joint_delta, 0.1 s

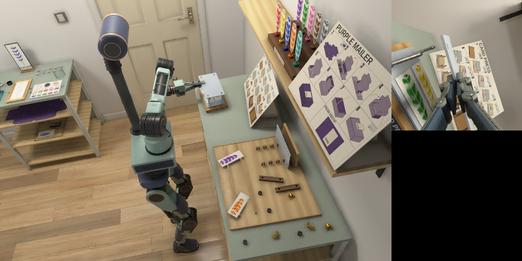R joints -72 72 21 90 -111 100 -111, 329 531 132, 100 8 -4, 4 -6 100, 3. Torso joints 426. Base. Camera 222 -1045 1399, 0 68 -73, 98 -14 -12

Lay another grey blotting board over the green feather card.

R473541466460502496476498 T501 B500500500
